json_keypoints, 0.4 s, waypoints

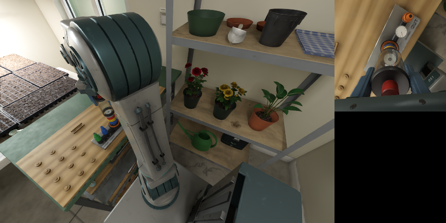R 447 -98 1054, -1 -1 -100, -77 -63 1, 54. Base. Camera -33 85 1458, 37 -55 -75, -83 -56 0
{"arm": {"points": [448.2, -96.8, 1173.7, 476.2, -74.2, 1053.3, 418.6, -121.2, 1054.1]}, "base": [0.0, 0.0, 0.000]}

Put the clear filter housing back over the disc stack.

{"arm": {"points": [448.7, -97.6, 1123.7, 472.9, -78.2, 1003.4, 423.0, -118.9, 1004.1]}}
